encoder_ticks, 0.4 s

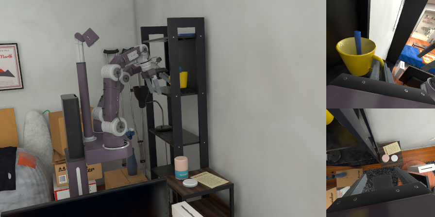R joints -28 -3 75 -7 92 22, 354 -64 1223, 29 2 -96, 8 -100 0, 96. L joints 22 34 45 65 98 -83, 532 126 1262, 29 -85 -44, -95 -31 -3, 10. Torso joints 602. Camera -252 -1769 1455, 35 92 -18, 93 -37 -6
1726,2010,2906,1970,3099,2304,96,2298,2433,2556,2784,3162,1103,10,602

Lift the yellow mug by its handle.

1612,1972,2912,1870,2972,2359,96,2324,2343,2665,2790,3219,1044,0,603
